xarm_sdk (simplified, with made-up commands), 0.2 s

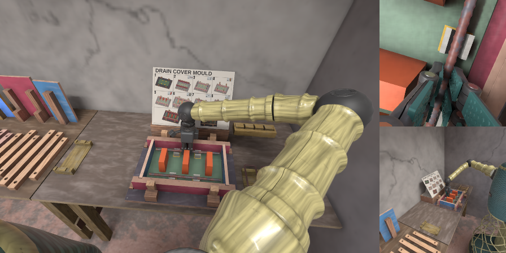R 624 -360 818, -4 1 -100, 95 -30 -4, 11. Base. Camera 66 -222 1492, 72 -19 -67, -23 -97 3
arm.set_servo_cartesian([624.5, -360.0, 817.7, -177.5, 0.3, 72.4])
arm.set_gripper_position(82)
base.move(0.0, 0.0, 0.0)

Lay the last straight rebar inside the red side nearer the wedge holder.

arm.set_servo_cartesian([624.0, -359.8, 812.2, -177.4, 0.3, 72.4])
arm.set_gripper_position(160)
